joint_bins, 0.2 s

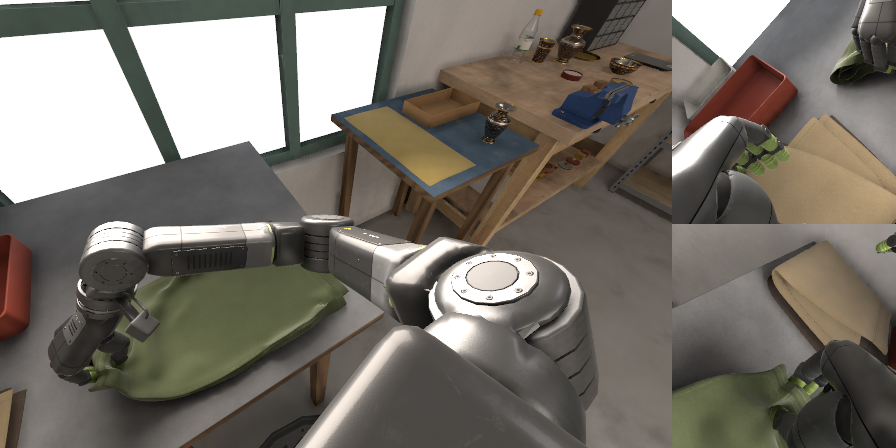R joints 56 17 -61 96 67 -74 -23, 422 56 37, 0 -3 -100, 5 100 -3, 0, tips 17 46 120, 17 62 126, 4 59 126, -13 54 121, -28 56 109. L joints 22 56 2 124 70 -88 2, 413 312 151, 0 0 -100, -87 50 0, 62, tips 15 -9 125, 21 -85 126, 4 -86 125, -12 -86 122, -28 -88 109. Torso joints 249. Base. Head -48 45. Camera 85 -59 557, 41 -53 -74, -74 -67 6

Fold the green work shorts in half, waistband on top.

133 126 129 130 128 123 133 0 128 128 128 128 128 128 128 128 128 128 128 128 128 128 128 128 128 128 128 128 128 128 166 128 128 128 128 128 128 128 128 128 128 128 128 128 128 128 128 128 128 128 128 128
